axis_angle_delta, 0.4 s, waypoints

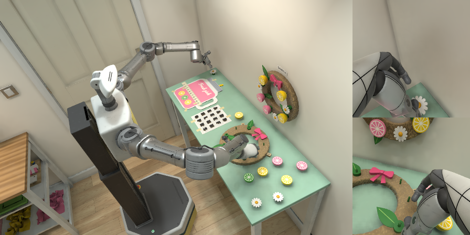R 606 -346 75, 12 34 -93, 98 -21 5, 21, tips 16 25 122, 17 77 123, 7 47 80, -11 43 71. L 815 481 91, 46 -11 -88, -24 -97 0, 21, tips 15 -24 122, 17 -77 123, 7 -47 80, -11 -43 71. Base. Camera 155 -1113 1301, 13 71 -70, 90 -37 -21

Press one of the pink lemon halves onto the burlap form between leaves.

right position: 2.2 -1.7 0.8; rotation: -0.92 0.29 0.28 0.3; gripper: 2.1; thumb: 0.0 0.1 0.0; index: 0.0 0.0 0.0; middle: 0.0 0.0 0.0; ring: 0.0 0.0 0.0
left position: 0.1 0.1 -0.1; gripper: 2.1; thumb: 0.0 -0.1 0.0; index: 0.0 0.0 0.0; middle: 0.0 0.0 0.0; ring: 0.0 0.0 0.0
base: 0.0 0.0 0.0
